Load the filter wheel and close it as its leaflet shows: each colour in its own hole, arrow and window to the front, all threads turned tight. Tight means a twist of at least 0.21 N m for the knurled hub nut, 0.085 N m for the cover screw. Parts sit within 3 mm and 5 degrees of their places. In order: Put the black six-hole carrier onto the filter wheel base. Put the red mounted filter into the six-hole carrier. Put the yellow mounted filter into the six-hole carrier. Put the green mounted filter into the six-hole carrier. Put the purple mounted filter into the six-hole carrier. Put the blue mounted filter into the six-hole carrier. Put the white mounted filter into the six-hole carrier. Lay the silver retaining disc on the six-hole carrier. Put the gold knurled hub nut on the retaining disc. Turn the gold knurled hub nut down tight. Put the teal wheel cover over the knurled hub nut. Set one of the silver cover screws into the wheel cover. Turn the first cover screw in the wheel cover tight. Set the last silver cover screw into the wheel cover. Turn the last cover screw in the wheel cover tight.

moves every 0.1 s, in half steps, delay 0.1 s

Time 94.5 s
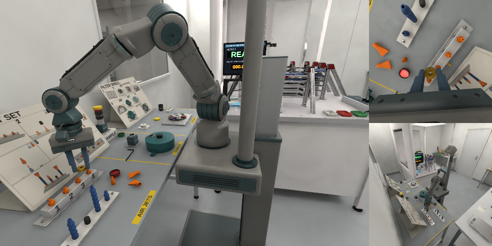C521 R418585380499600500409500458027e494483389

R544496603e521460551
R544496603e519464551
R544496603
R544498603
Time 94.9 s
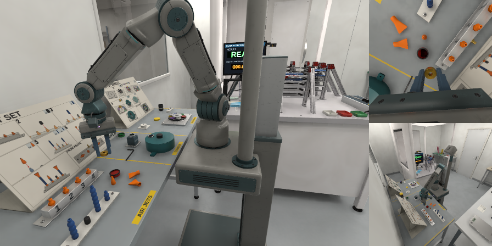C521 R428584405499600501409500458027e499472403

R544498603
R544498603
R546498603
R544498603
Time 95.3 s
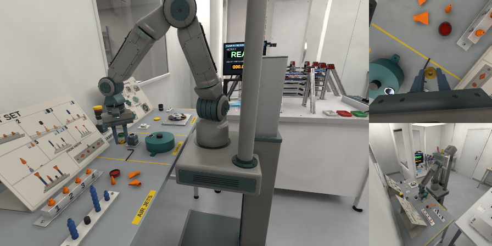C521 R437584424499600501409500458027e502468412

R544498603e514486544
R545500601
R545500601
R544500603
